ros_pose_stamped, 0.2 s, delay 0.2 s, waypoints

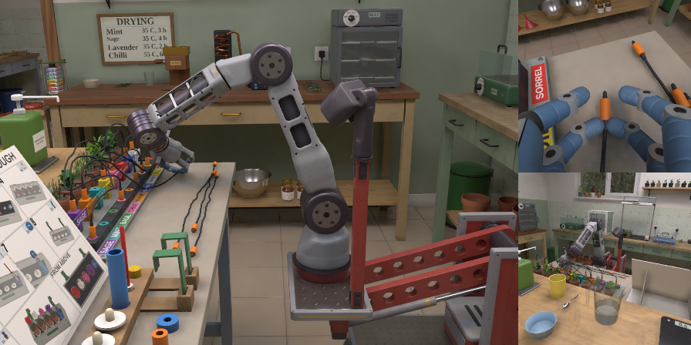R 728 -164 836, -22 -74 -64, -96 30 -1, 29, tips 18 -22 147, 18 23 146, -18 9 144, -18 -8 144. Base. Camera 437 1382 1295, 3 -95 -30, -100 -2 -2
pose: {position: {x: 0.7281, y: -0.1640, z: 0.8365}, orientation: {x: 0.535, y: -0.730, z: 0.257, w: 0.340}}
gripper: {position: 0.0290}
thumb: {thumb_x: 0.0185, thumb_y: -0.0225, thumb_z: 0.1467}
index: {index_x: 0.0184, index_y: 0.0225, index_z: 0.1464}
middle: {middle_x: -0.0184, middle_y: 0.0091, middle_z: 0.1441}
ring: {ring_x: -0.0184, ring_y: -0.0084, ring_z: 0.1440}
base: {forward: 0.0000, left: 0.0000, turn_left: 0.000}

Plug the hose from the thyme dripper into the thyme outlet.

pose: {position: {x: 0.7312, y: -0.1008, z: 0.9129}, orientation: {x: 0.400, y: -0.887, z: 0.193, w: 0.125}}
gripper: {position: 0.0291}
thumb: {thumb_x: 0.0185, thumb_y: -0.0226, thumb_z: 0.1467}
index: {index_x: 0.0184, index_y: 0.0226, index_z: 0.1463}
middle: {middle_x: -0.0194, middle_y: -0.0040, middle_z: 0.1381}
ring: {ring_x: -0.0184, ring_y: 0.0043, ring_z: 0.1369}
base: {forward: -0.0001, left: 0.0002, turn_left: 0.000}
